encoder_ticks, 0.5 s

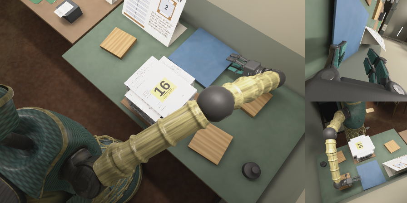R joints 120 29 -9 64 -124 82 141, 894 -455 139, 23 87 -44, 11 42 90, 60. Torso joints 618. Base. Camera 202 -473 1160, 26 24 -93, 53 -84 -7
3411,2376,1941,2777,640,2981,3656,60,618,0,0,2048

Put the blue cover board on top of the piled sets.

3346,2375,1945,2683,631,3020,3669,60,617,0,0,2048
